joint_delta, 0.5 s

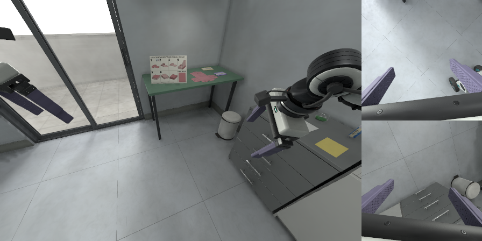R joints 93 63 -76 123 -96 93 -21, 446 -259 267, 32 1 -95, 93 -17 32, 128. L joints 76 68 -39 97 -93 113 8, 463 414 350, 25 -8 -96, -30 -95 0, 128. Torso joints 404. Base. Head 0 40. Camera 155 -1 583, 77 0 -64, 0 -100 0

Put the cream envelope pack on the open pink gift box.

R500500500501500500501500 L500501500501501500500500 B665502510
